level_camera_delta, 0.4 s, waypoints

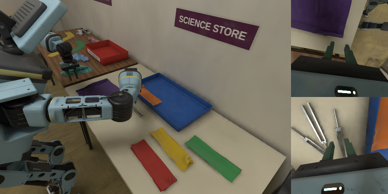R -69 666 790, 0 100 0, 77 0 64, 34. L -491 614 988, 9 99 -12, -79 0 -61, 32. Base. Camera 714, 1 62 79, 100 -2 0

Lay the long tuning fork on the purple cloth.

R504528496501502500500 L500500500
